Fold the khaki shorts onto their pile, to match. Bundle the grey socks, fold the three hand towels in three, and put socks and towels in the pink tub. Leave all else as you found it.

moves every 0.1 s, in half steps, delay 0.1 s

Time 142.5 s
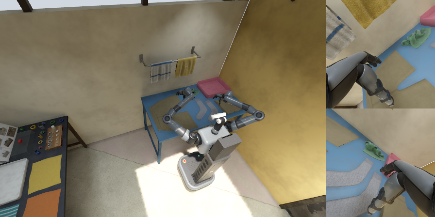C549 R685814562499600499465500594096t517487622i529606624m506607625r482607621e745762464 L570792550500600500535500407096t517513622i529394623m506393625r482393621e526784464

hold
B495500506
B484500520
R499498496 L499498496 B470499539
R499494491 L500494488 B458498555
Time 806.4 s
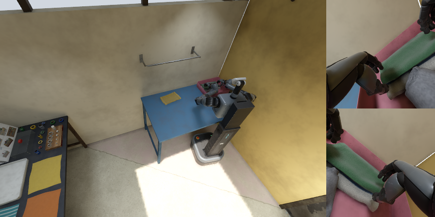C549 R733848686489596525461472588046t517516624i526578625m506578625r485578621e801811579 L685848668491596526530528409045t517485624i526422624m506423624r485422621e632824571

R480460510 L480460510506500501500
R474462505 L476462506
R469464501 L468466502500502500500
R462466496500502500500 L461466499
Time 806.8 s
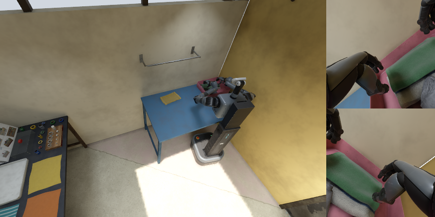C549 R728839688488595528461470587046t517516624i526578625m506578625r485578621e799809583 L680839671491595529529531409045t517485624i526422624m506423624r485422621e628821573

R455468493 L455470496
R450472489 L447472492497500499500
R448476486497502499500 L446474487
R455480486 L456480488500502500500e462496486
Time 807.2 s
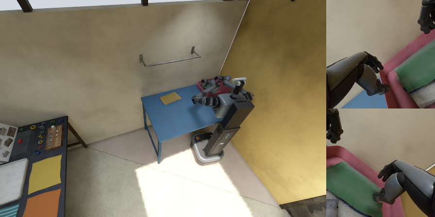C549 R718832687488595527462470588046t517516624i526578625m506578625r485578621e795810586 L670833669491596528529529409045t517484624i526422624m506423624r485422621e621820571

R466488489 L467488490
R482494495 L482494495
hold
hold
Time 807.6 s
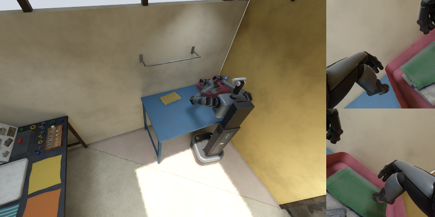C549 R712830685489596527463471588046t517516624i526578625m506578625r485578621e791810589 L664831667492596528528530409045t517484624i526422624m506423624r485422621e615820569

hold
hold
B500500503
B500500513
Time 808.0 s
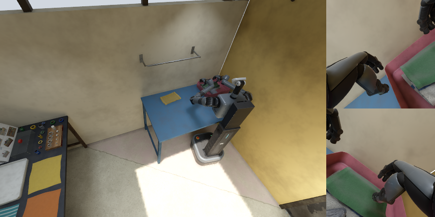C549 R712830685489596527463471588046t517516624i526578625m506578625r485578621e791810589 L664831668492596528528530409045t517484624i526422624m506423624r485422621e615820569

B500500527
R497500499 L497500499 B500500542
R493500500 L494500499 B500500554
L493500497 B500500563
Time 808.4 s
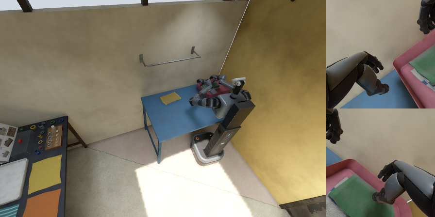C549 R696830685486596526455471584046t517516624i526578625m506578625r485578621e785810595 L650831664489596527536530411045t517484624i526422624m506423624r485422621e611820562

B500500569
R499498498 B500500572
B501500573
B501500572
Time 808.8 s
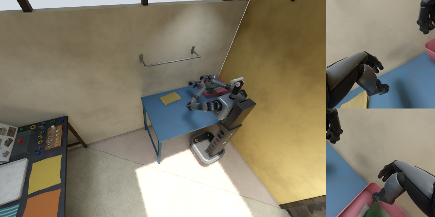C549 R659830680481596522438471573046t517516624i526578625m506578625r485578621e765811611 L618831649484596525554530421045t517484624i526422624m506423624r485422621e602820543

B501500569
B500500561
B500500552
R504500499 B500500539
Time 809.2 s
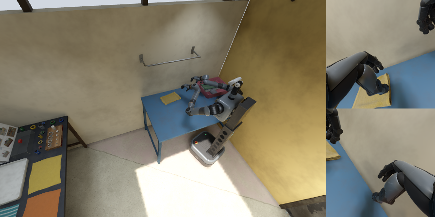C549 R625830668477596518425471559046t517516624i526578625m506578625r485578621e743811622 L592831629479596521569529433045t517484624i526422624m506423624r485422621e597820521

B501500525
R504500502 L502500503 B501500512
R505500504 L503500505
hold
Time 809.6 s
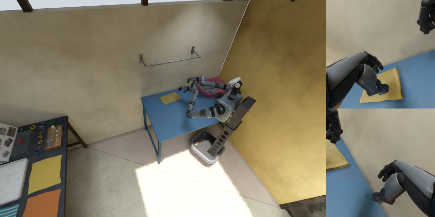C549 R615830663476596516421471554046t517516624i526578625m506578625r485578621e733811625 L584831622478596519573529438045t517484624i526422624m506423624r485422621e597820512

hold
hold
hold
R488500489499502498500t500496500i500504500m500504500r500504500 L483500492499502498500t500504500i500496500m500496500r500496500
